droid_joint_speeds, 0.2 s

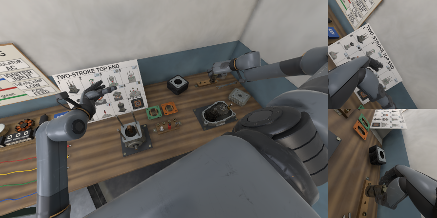R joints 33 103 -85 84 21 27 25, 490 -610 142, 36 -32 -88, 66 75 -1, 28, tips 17 24 123, 25 68 125, 6 68 125, -13 41 57. L joints 2 16 -12 119 -147 47 -89, 549 -1 295, 37 -92 -10, -83 -38 40, 96, tips 17 13 122, 29 -106 123, 6 -107 125, -18 -107 121. Torso joints 716. Base. Camera 112 -35 678, 48 -27 -83, -48 -88 0

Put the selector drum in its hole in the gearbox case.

[-0.34, 0.56, 0.06, 0.81, 0.79, -0.10, -0.83, 0.86, 0.000, 0.000, 0.000, 0.000, 0.000, 0.000, 0.000, 0.000, 0.000, -0.001, 0.005, -0.004, 0.00, 0.00, 0.00, 0.00, 0.00, 0.00, 0.00, 0.00, 0.000, 0.000, 0.000, 0.000, 0.000, 0.000, 0.000, 0.000, 0.000, 0.000, 0.000, 0.000, 0.000, 0.000, 0.000, 0.00]
